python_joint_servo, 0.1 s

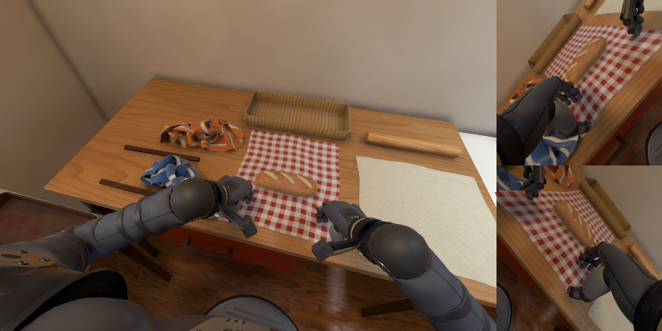R joints 13 37 -40 143 18 -92 37, 363 -114 893, 0 0 -100, 93 37 0, 48, tips 15 15 125, 21 78 126, 4 77 126, -12 78 122, -28 79 109. L joints 17 36 -44 143 16 -94 43, 367 108 894, 1 0 -100, -95 32 -1, 48, tips 15 -15 125, 21 -77 125, 4 -78 125, -12 -78 121, -27 -79 109. Torso joints 704. Base. Head 15 52. Camera 122 20 1408, 60 16 -79, 26 -97 0
right.servo_j([0.234, 0.640, -0.704, 2.502, 0.317, -1.607, 0.652])
right.gripper.move(0.048)
right.move_thumb(0.015, 0.015, 0.125)
right.move_index(0.021, 0.078, 0.126)
right.move_middle(0.004, 0.077, 0.126)
right.move_ring(-0.012, 0.078, 0.122)
right.move_little(-0.028, 0.079, 0.109)
left.servo_j([0.292, 0.635, -0.776, 2.493, 0.279, -1.636, 0.744])
left.gripper.move(0.048)
left.move_thumb(0.015, -0.015, 0.125)
left.move_index(0.021, -0.077, 0.125)
left.move_middle(0.004, -0.078, 0.125)
left.move_ring(-0.012, -0.078, 0.121)
left.move_little(-0.027, -0.079, 0.109)
torso.move(0.704)
base.move(0.000, 0.000, 0.000)
head.move(0.261, 0.907)

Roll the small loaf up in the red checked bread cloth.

right.servo_j([0.226, 0.631, -0.720, 2.497, 0.294, -1.603, 0.656])
right.gripper.move(0.025)
right.move_thumb(0.016, 0.035, 0.121)
right.move_index(0.021, 0.068, 0.124)
right.move_middle(0.004, 0.071, 0.124)
left.servo_j([0.266, 0.655, -0.783, 2.499, 0.265, -1.607, 0.741])
left.gripper.move(0.044)
left.move_thumb(0.015, -0.018, 0.125)
left.move_index(0.021, -0.076, 0.125)
left.move_ring(-0.012, -0.077, 0.121)
left.move_little(-0.027, -0.079, 0.110)
base.move(0.000, 0.000, 0.001)
